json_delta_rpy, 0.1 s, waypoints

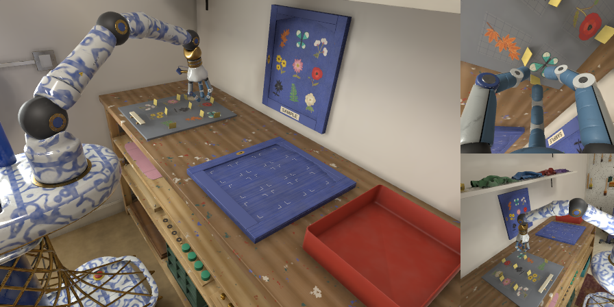R 671 203 101, 21 0 -98, 97 -7 21, 23, tips 0 -20 147, 17 10 147, -17 10 147. Base. Camera -30 -834 593, 55 65 -53, 78 -63 3

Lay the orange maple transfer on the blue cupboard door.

{"arm": {"position": {"x": -0.2, "y": 0.9, "z": 0.3}, "rotation": {"roll": -0.2, "pitch": 0.3, "yaw": 0.6}, "thumb": {"thumb_x": 0.0, "thumb_y": -0.5, "thumb_z": -0.2}, "index": {"index_x": 0.5, "index_y": 0.5, "index_z": 0.2}, "middle": {"middle_x": -0.5, "middle_y": 0.5, "middle_z": 0.2}}}
